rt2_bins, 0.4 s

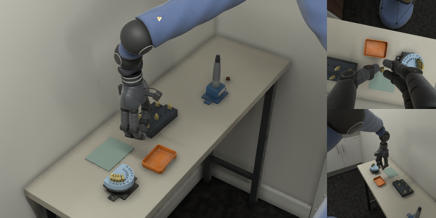R 736 74 132, -9 -4 -100, -36 93 -1, 7, tips 0 -16 176, 15 12 177, -15 15 178. Base. Camera -181 795 1126, 59 -52 -62, -67 -75 0

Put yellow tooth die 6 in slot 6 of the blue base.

0 105 166 127 126 129 224 255 128 128 128 128 128 128 128 128 128 128 128 128
